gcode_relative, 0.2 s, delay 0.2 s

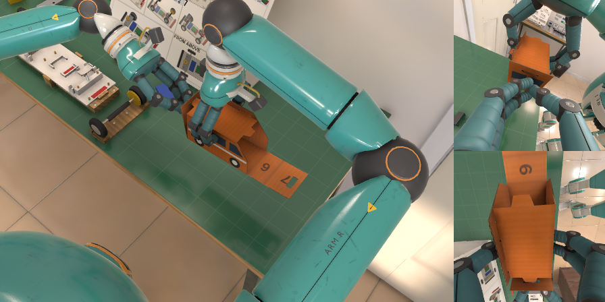R 482 -61 194, -1 0 -100, -97 24 1, 60, tips 0 -41 141, 12 36 137, -12 37 139. L 494 25 188, -21 -88 -43, -95 8 31, 0, tips 0 6 144, 12 -2 146, -12 -2 146. Base. Camera 13 -244 869, 52 18 -84, 40 -92 5

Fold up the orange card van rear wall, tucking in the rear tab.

T1 G91 G1 X0.0 Y0.0 Z0.0 A0.0 B0.0 C0.0 S45.4
T2 G91 G1 X-1.1 Y-4.2 Z0.9
